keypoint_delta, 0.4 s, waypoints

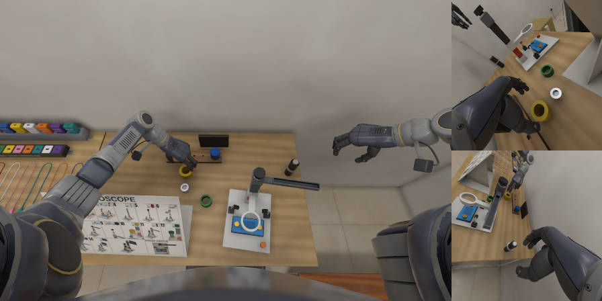R 380 548 295, 0 100 0, -87 0 49, 49, tips 15 15 125, 24 79 125, 7 79 126, -10 41 66, -21 39 60. L -180 738 355, 0 100 -1, -95 0 32, 75, tips 15 -2 125, 24 -92 126, 6 -92 126, -10 -40 66, -21 -39 60. Base. Head 0 60. Camera 853, 0 87 49, 100 0 0

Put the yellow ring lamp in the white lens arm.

R530504507500500509500500488t500500500i499500499m500500500r500500500l500500500 L504527504505500501496501501t500500500i500500500m500500500r500500500l500500500 B500500500 E500500
